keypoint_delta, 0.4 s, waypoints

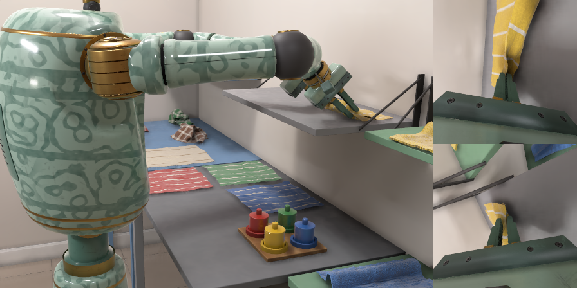R 347 245 1248, 71 68 18, -67 73 -14, 11. L 308 243 1412, 73 67 16, -64 75 -17, 2. Base. Camera 1408, 0 26 97, 100 -1 0

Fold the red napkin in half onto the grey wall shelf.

R498499499505493502494505500 L498498499488514498512488503 B500500500
